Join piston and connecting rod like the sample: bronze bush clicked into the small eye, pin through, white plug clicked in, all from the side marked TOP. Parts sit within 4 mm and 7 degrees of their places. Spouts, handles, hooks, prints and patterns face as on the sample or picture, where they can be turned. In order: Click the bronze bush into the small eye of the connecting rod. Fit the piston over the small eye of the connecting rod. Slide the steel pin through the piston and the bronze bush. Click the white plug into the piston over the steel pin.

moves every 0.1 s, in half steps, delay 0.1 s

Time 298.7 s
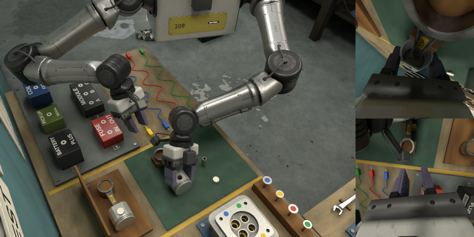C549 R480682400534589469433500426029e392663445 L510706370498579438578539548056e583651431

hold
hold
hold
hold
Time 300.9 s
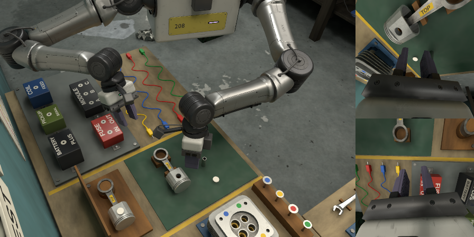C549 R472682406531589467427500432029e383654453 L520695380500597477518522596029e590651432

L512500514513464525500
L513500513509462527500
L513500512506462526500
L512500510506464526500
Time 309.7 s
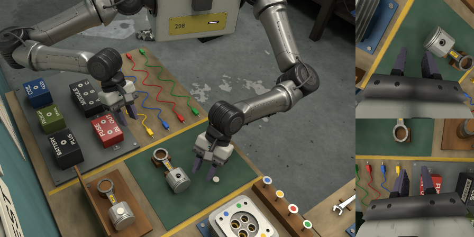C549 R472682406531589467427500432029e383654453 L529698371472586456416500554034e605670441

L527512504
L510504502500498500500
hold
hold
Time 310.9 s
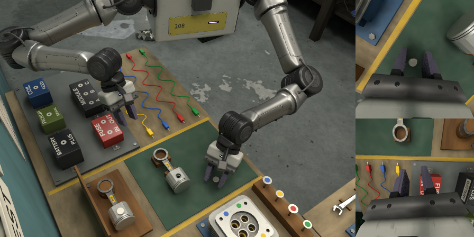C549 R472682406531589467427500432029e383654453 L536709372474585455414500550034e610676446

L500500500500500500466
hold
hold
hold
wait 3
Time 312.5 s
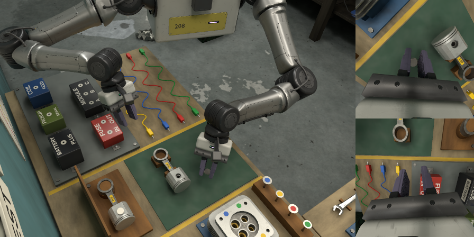C549 R472682406531589467427500432029e383654453 L529700374485586450404500529018e602674442

L447468515500462500500
L453472513500468500500e443476480
L462478510500474500500e459468480
L480488505e478476487
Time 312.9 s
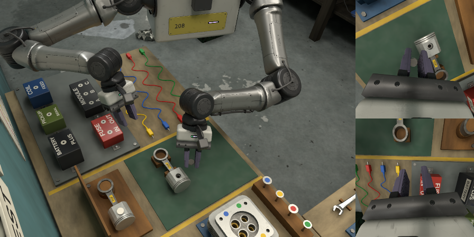C549 R472682406531589467427500432029e383654453 L517694377499585448400500502018e589672438

Le493490495
L500502500500500500500
hold
L498500496
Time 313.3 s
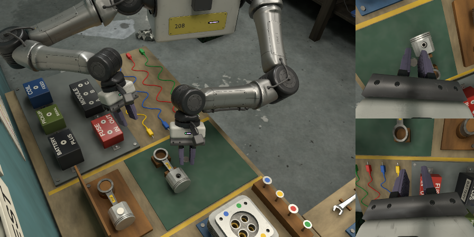C549 R472682406531589467427500432029e383654453 L515692378502585448400500496018e586669437

L490502480502500499500e489480492
L484504463e477466485
L479504454e469468487
L478508457
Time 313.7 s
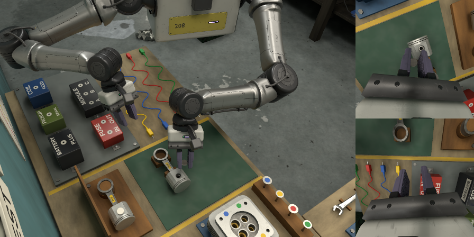C549 R472682406531589467427500432029e383654453 L513693374502586448400500496018e584665435

L486510471
L493510486
L498508496
L500508500
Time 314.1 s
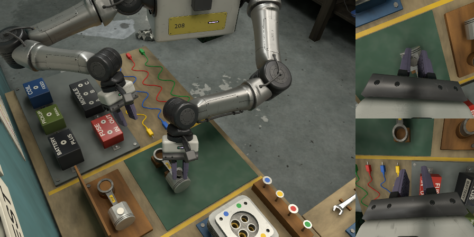C549 R472682406531589467427500432029e383654453 L510694367502586448400500496018e578663434

L500510500
L500508500
L500506500
hold
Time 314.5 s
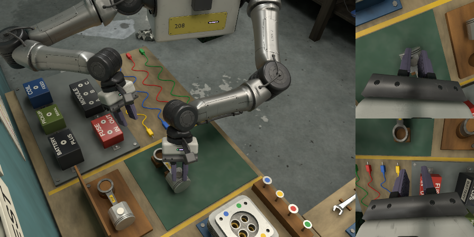C549 R472682406531589467427500432029e383654453 L510696367502585448400500496018e578664435

hold
hold
L500500500500500500510
L500500500500500500507
hold
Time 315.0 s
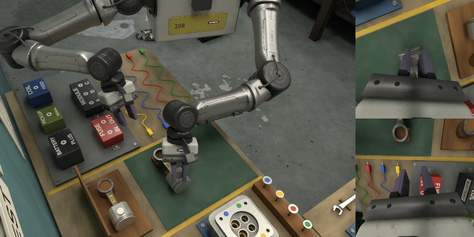C549 R472682406531589467427500432029e383654453 L510697367502586448400500496019e578664435

hold
L500496500
L499488498
L501486497500500500488
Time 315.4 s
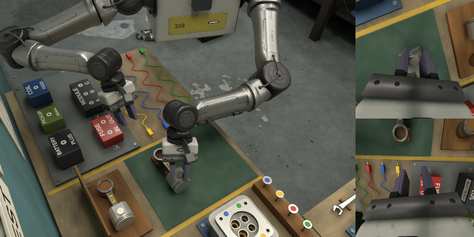C549 R472682406531589467427500432029e383654453 L510696367502586448400500496025e578664435

hold
hold
hold
L500502500
L500506500
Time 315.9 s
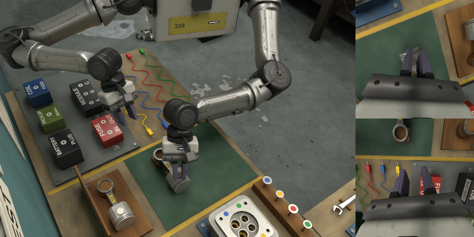C549 R472682406531589467427500432029e383654453 L510695367502586448400500496013e578663434

L500512500
L501516502
L501518502
L502524504
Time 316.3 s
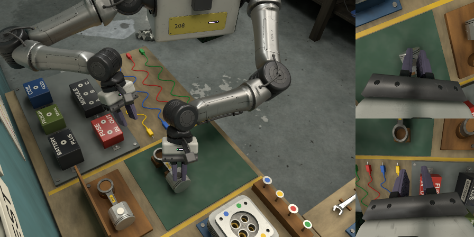C549 R472682406531589467427500432029e383654453 L510696367502585448400500496013e578664434

L504528503
hold
hold
R500500504500500500540 L504492504500500500540
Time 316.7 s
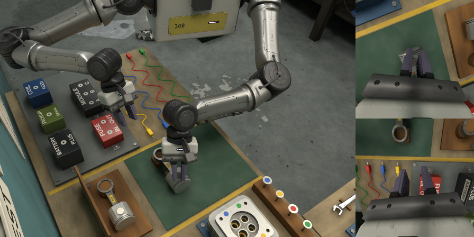C549 R472682406531589467427500432029e383653453 L510696367502585448400500496013e578664435

R500500504500500500540 L505458511500500500540
R501500502500500500540 L511424526497500499540
R501498497500500500540 L517414538497500499540
R501498497500500500540 L517432538500500500540
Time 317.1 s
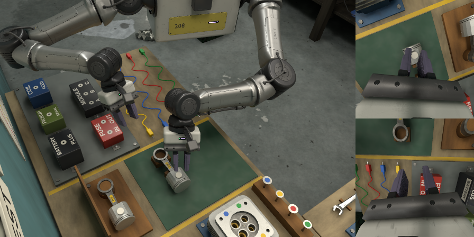C549 R472682406531589467427500432038e383654454 L511686371502585447400500496022e580661434

R500500500500500500540 L514452533500500500540
R498502501500500500540 L507476519500500500540
R498500501500500500533 L503490505500500500540
R500500500 L500500500500500500540
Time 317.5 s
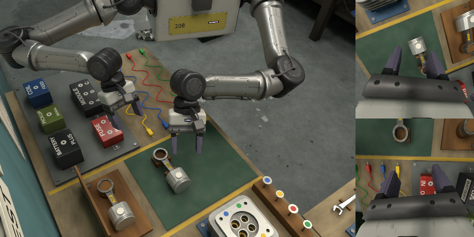C549 R472682406531589467427500432074e383653454 L514677377502585447400500496058e586657433

L502500499500500500532
L500502500
hold
hold
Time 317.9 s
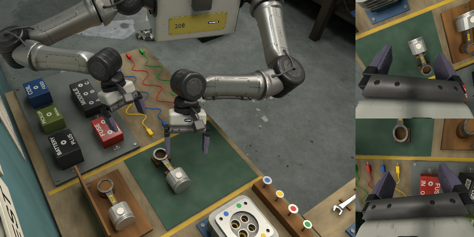C549 R472682406531589467427500432094e383653454 L514677377502585447400500496093e586657433

hold
hold
hold
hold
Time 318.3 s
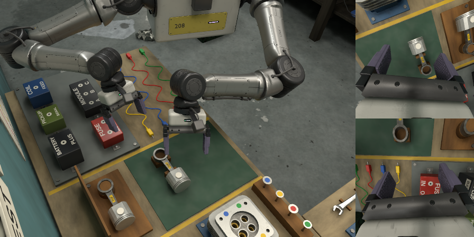C549 R472682406531589467427500432094e383653454 L514677377502585447400500496094e586657433

hold
hold
hold
hold
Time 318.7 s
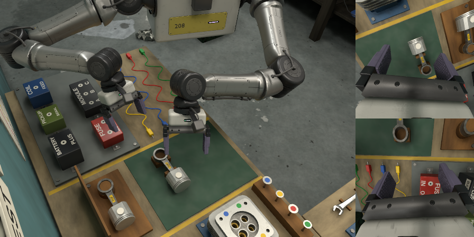C549 R472682406531589467427500432094e383653454 L514677377502585447400500496094e586657433

done
